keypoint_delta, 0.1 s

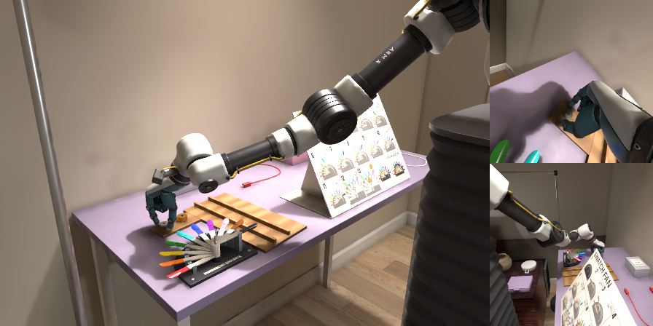R -213 481 897, 0 100 0, -85 0 53, 18, tips 15 24 124, 15 69 125, 7 43 74, -10 40 66, -21 39 60. Base. Camera 508, 0 34 94, 100 1 0

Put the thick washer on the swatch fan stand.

R500500500495501503506501496t500504500i500496500m500500500r500500500l500500500 B500500500
